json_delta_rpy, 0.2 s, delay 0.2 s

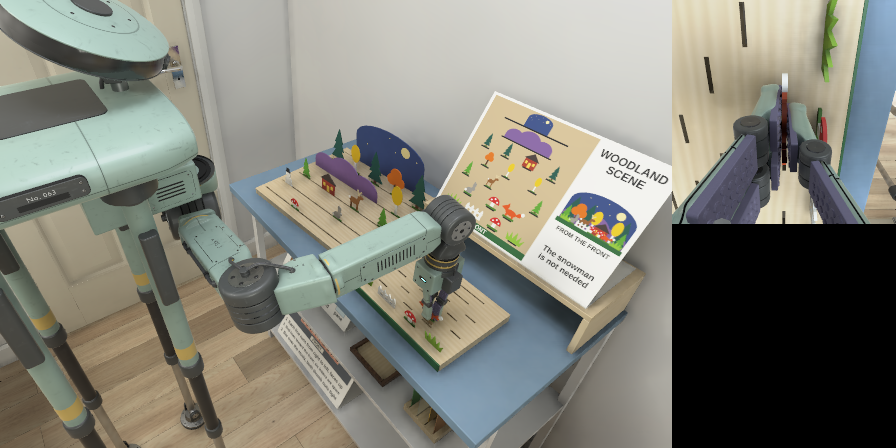R 542 -446 68, 0 0 -100, -100 0 0, 3. Base. Camera 3 -839 824, 46 62 -63, 81 -59 1

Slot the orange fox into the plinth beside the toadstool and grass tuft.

{"arm": {"position": {"x": -0.3, "y": -0.2, "z": -2.0}, "grip": 0.00}}
